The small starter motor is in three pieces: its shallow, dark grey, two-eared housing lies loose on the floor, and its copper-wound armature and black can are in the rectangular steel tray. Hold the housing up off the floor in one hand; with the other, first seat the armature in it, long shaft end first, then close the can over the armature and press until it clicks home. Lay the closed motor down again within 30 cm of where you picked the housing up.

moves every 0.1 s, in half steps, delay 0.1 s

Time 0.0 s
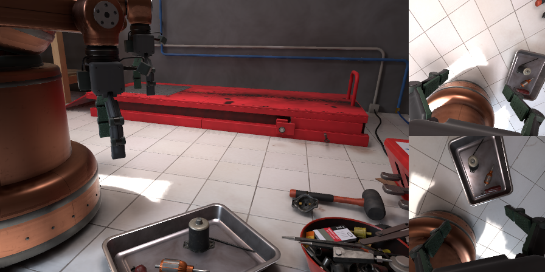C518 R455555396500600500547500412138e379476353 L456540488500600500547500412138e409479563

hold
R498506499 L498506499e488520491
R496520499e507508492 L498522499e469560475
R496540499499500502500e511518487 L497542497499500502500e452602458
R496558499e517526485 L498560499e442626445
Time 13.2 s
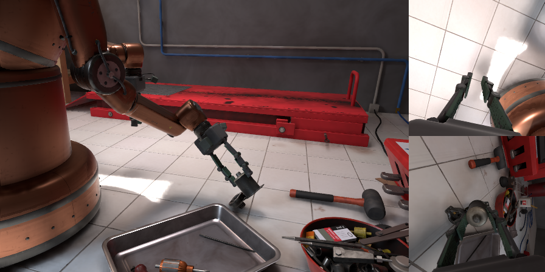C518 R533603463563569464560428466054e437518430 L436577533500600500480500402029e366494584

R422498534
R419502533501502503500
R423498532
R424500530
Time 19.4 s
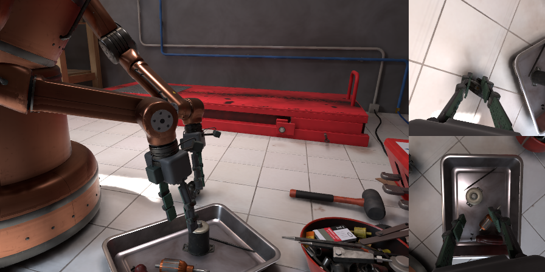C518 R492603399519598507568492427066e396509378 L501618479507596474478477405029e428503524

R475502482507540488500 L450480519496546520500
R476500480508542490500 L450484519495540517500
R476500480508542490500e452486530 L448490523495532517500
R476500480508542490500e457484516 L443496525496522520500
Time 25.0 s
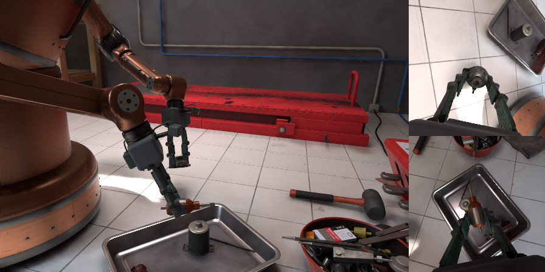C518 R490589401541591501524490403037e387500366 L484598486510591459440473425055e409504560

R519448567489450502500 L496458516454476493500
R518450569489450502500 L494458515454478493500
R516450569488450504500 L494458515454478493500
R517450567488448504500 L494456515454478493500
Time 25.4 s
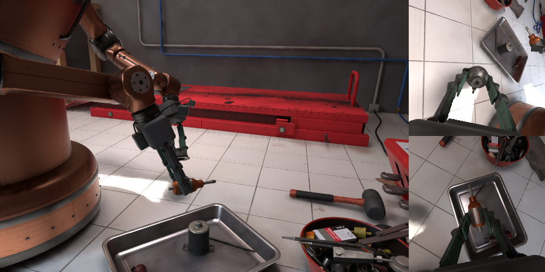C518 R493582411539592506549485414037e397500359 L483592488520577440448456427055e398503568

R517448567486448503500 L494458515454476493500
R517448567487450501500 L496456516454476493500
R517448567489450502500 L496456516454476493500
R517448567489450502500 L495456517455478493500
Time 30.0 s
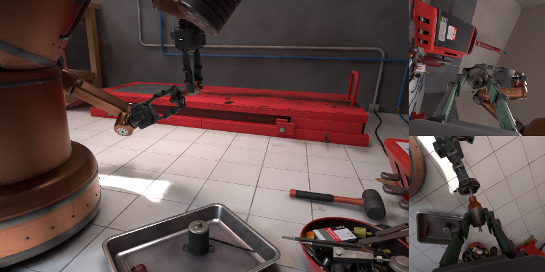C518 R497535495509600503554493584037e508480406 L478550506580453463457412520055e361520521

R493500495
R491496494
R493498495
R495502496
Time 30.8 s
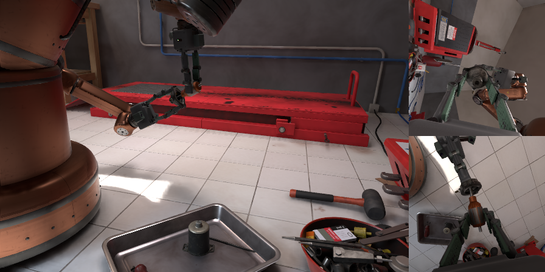C518 R496535494509600502552493585037e509480407 L478550506580452463457412520055e361520521

R505502515491482505500
R502500516492482503500
R499502514
R495502513496492500500
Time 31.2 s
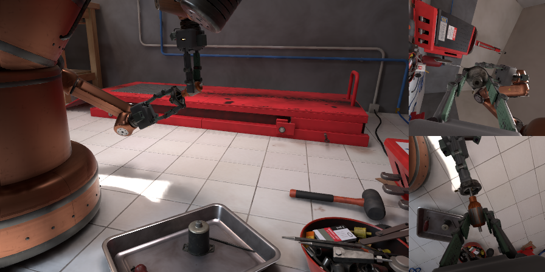C518 R497535497506600499545499589037e510478411 L478550506580453463457412520055e361520521

R492504510
R491504507
hold
hold
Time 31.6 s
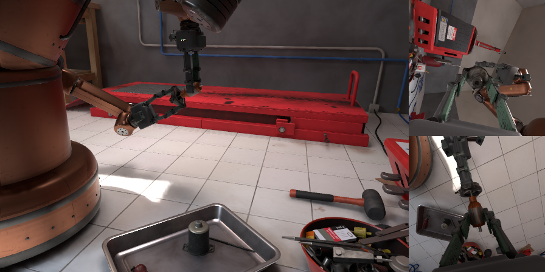C518 R496536498506600497543500590037e509479413 L478550506580453463457412520055e361520521

hold
hold
R490504505
R479510509
R471516514
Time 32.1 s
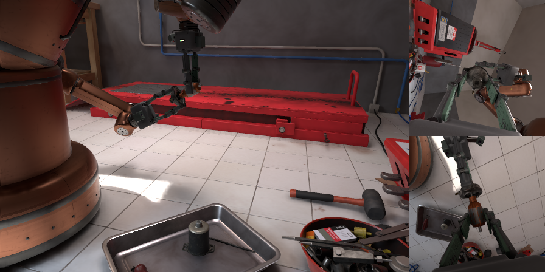C518 R495537499506600497543500590037e509479414 L478550506580453463457412520055e361520521

R468516515
R469516514
R469516514
R466516515
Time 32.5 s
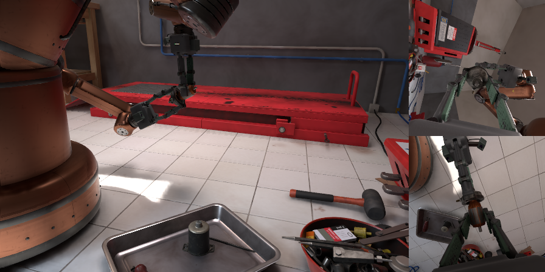C518 R491540501507600497543500590037e507482417 L477551507580453463457412520055e361520521

R464518516
R459520516
R457520517
R460518514
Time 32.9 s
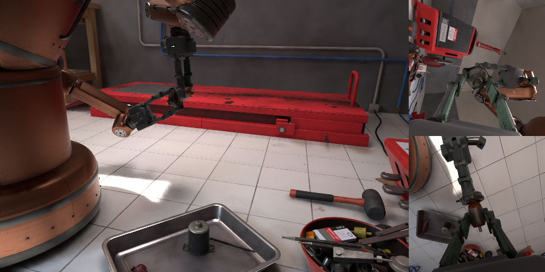C518 R488541502509600496543500590037e506483419 L475552508580453463457412520055e360520521

hold
hold
hold
hold
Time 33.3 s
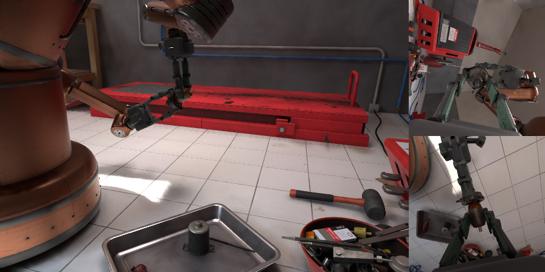C518 R488542503510599495543500590037e505484420 L474553508581454463458411519055e359520521

R485500505
R501492498505498509540
R513484490505498509540
R525480486504500506540
R532482485501500503540
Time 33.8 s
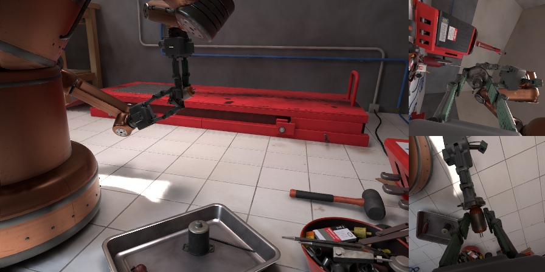C518 R488541502507600497542500591046e507482417 L478550506580453463457412520055e361520521

R519488490501500503535
hold
R501498498
hold
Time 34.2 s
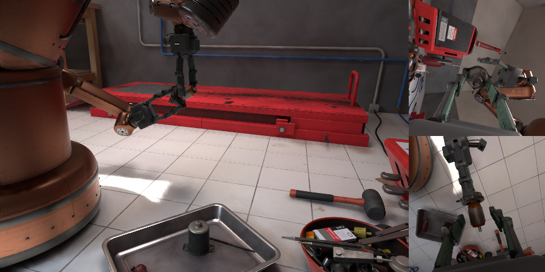C518 R491539500506600497543500590080e508481415 L478550506580453463457412520055e361520521

hold
hold
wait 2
R524498488
R549500474
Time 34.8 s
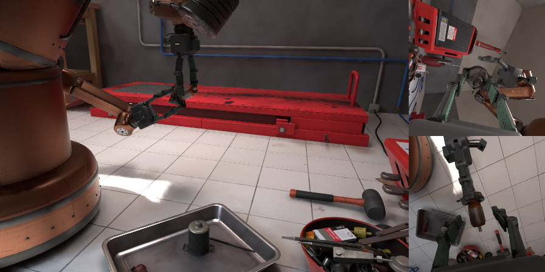C518 R491539500506600498542500591084e508481415 L478550506580453463457412520055e361520521

R571502446500506500500
R572508421500512500500
R546516393500524500500
R516526375502532501500
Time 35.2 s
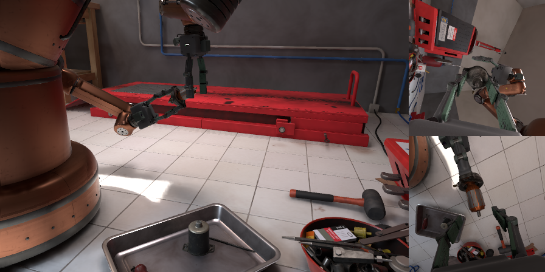C518 R502540490505600497547500588084e510478403 L478550506580453463457412520055e361520521

R496542367502542501500
R492554368502546501500
R496568374502550501500
R500576380502550501500
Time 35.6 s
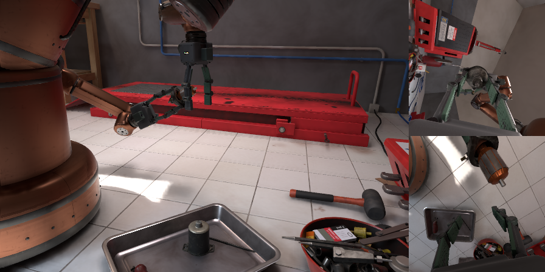C518 R501548470504600498567499575084e503479382 L478550506580453463457412520055e361520521

R502580385502550501500
R503582387502550501500
R503582387502550501500
R505582388502550501500
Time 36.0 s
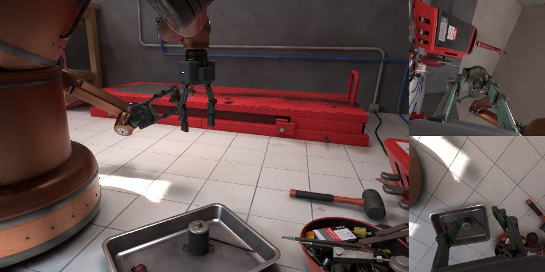C518 R502561452503600498584499554084e494479365 L478550506580453463457412520055e361520521

R505582388502550501500
R504582390502550501500
R503582387502550501500
R503582387503552499500
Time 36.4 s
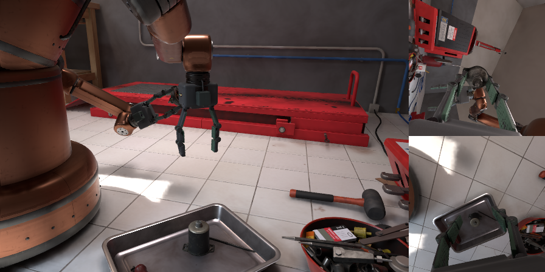C518 R503574434501600498596499528084e485478353 L478550506580453463457412520055e361520521

R504582386502552501500
R504584390503550499500
R504592396502546501500
R503598411503540499500
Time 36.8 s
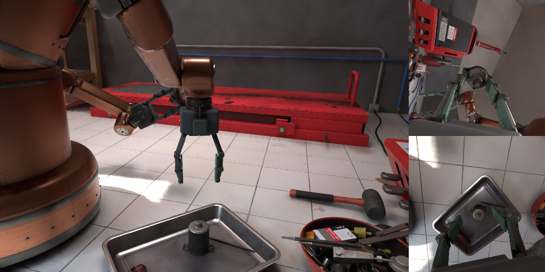C518 R503588417500600499600500501084e475477345 L478550506580453463457412520055e361520521

R502596439502528501500
R500584466
R501556486
hold
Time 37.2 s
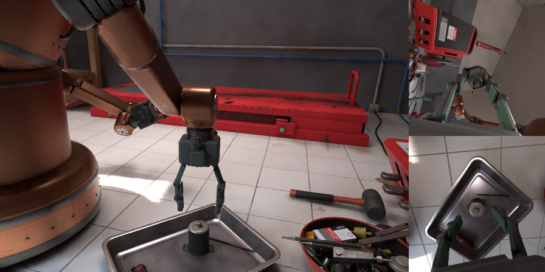C518 R503602409499600500599501489084e470482346 L478550506580453463457412520055e361520521

hold
hold
hold
R499524502
R499548502
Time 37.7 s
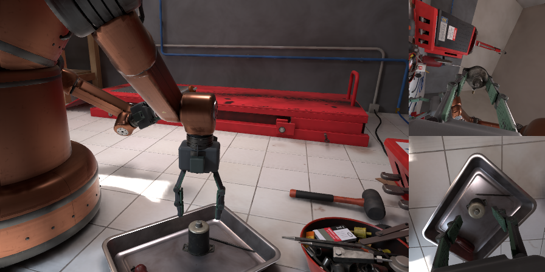C518 R504603409500600500599500489084e470483346 L478550506580453463457412520055e361520521

R499576502
R501588498
R498590499
R500584500501500498460
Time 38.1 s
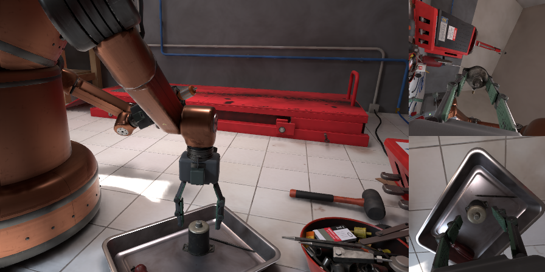C518 R504614409499600500599501489084e468490353 L478550506580453463457412520055e361520521

R500570500499500497460
R500552500499500497460
R500532500501500498460 L500498500499500497500
R500514500501500498460
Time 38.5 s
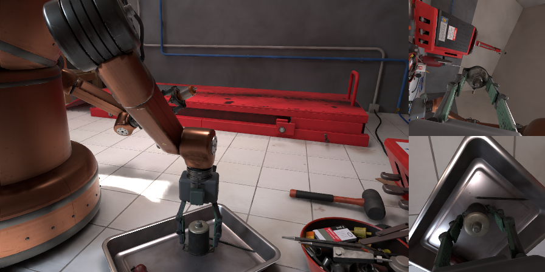C518 R504625409500600500599500489069e467496358 L478550506580453463457412520055e361520521

R500504500500500500460
R500500500500500500460
R500500500500500500490
R500500500500500500490
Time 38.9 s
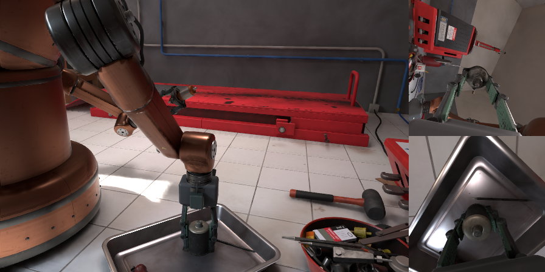C518 R504626409500600500599500489054e466496359 L478550506580452463457412520055e361520521

R500500500500500500490
hold
hold
hold
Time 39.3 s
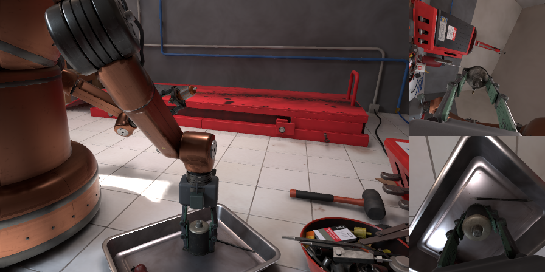C518 R504626409500600500599500489054e466496359 L478550506580452463457412520055e361520521

R500472500
R500442500
R504402506501500503500
R504374517502502507500
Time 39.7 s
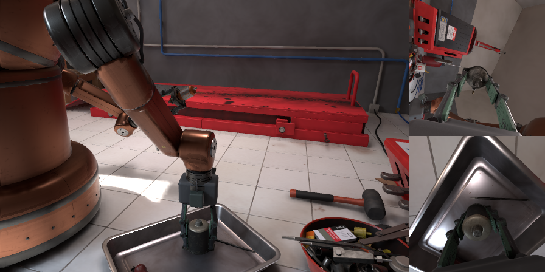C518 R504622409500600500599500489054e467493355 L478550506580452463457412520055e361520521

R506362534504504517500
R509362555506506524500
R512372578508508533500
R515382594512510541500
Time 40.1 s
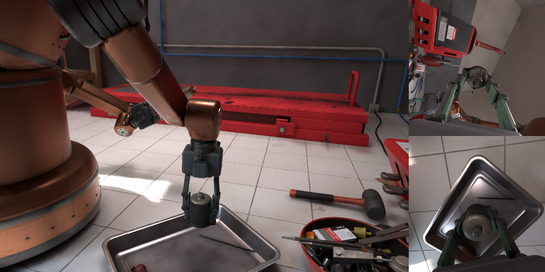C518 R505602414493600502599507487054e475483350 L478550506580452463457412520055e361520521

R519388606512512546500
R519390611513514548500
R519390615513514548500
R519392615515514549500
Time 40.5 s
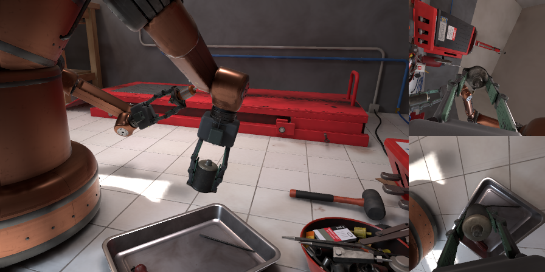C518 R507585430470595510593531481054e487479357 L478550506580452463457412520055e361520521

R521392616515512549500
R521392616515512549500
R521390616515512549500
R519390615513512548500
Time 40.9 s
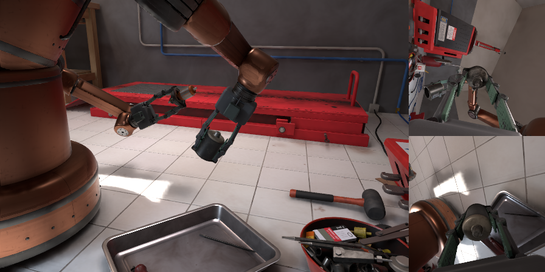C518 R511569447448583520580555478054e496480369 L478550506580452463457412520055e361520521

R518392614514512546500
R518392614512512546500
R514394613510510540500
R512394612507506537500
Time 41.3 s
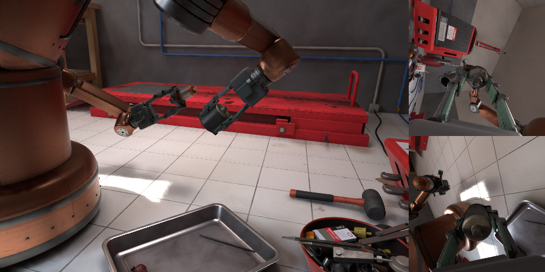C518 R514552465430566529562575478054e503481385 L478550506580452463457412520055e361520521

R506394612504500529500
R502398610501496526500e537480603
R485418604501494520500e529484591
R470444593500496515500
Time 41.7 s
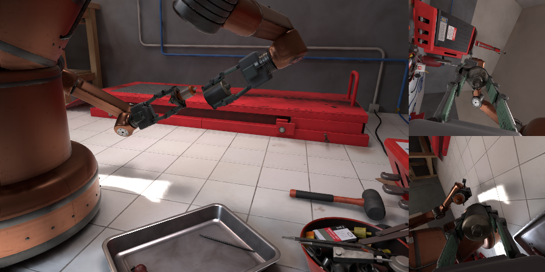C518 R515536483420552531548585480054e509479401 L478550506580452463457412520055e361520521

R453480572
R451504549500500504500
R461512528499500502500
hold
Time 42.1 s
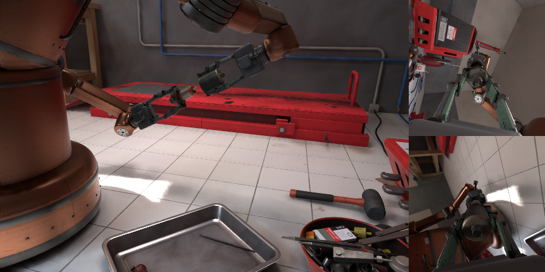C518 R508532494417548529544588480054e508481406 L478550506580452463457412520055e361520521

hold
hold
hold
R490504503500502500500
R481510505
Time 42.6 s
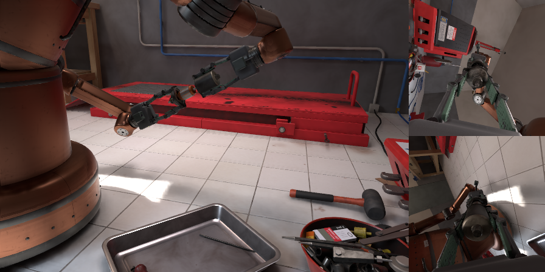C518 R506533495417548529544588480054e508481407 L478550506580452463457412520055e361520521

R475514509
R475514509
R479510509
R484506507
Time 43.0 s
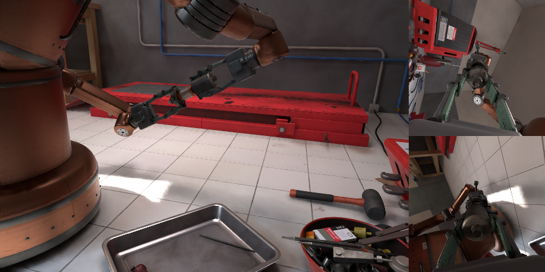C518 R503536496417548530543588480054e506483406 L478550506580452463457412520055e361520521

R488502504
R489500500
R493500497
R495502496503502499500
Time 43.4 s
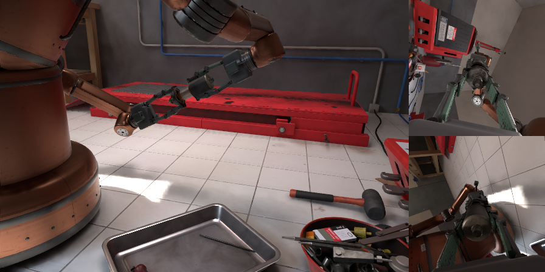C518 R501537497417548530543588480054e506484406 L478550506580452463457412520055e361520521

R496500494503504499500
R496498494504506500500
R495496496505508498500
R496498499505508498500
